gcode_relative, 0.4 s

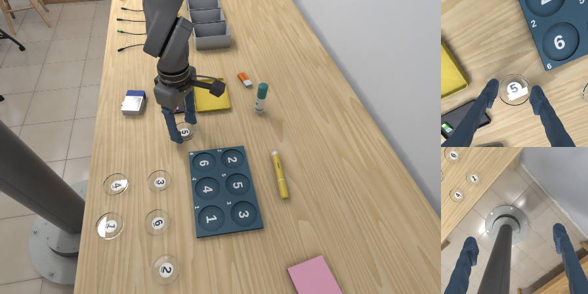R 416 0 280, 0 0 -100, 40 -92 0, 124. L 388 435 31, 0 0 -100, 40 -92 0, 54. Camera 762 230 542, -43 38 -82, 65 76 1

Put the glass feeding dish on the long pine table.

T2 G91 G1 X0.1 Y-0.2 Z-6.0 A0.0 B0.0 C0.0 S79.6
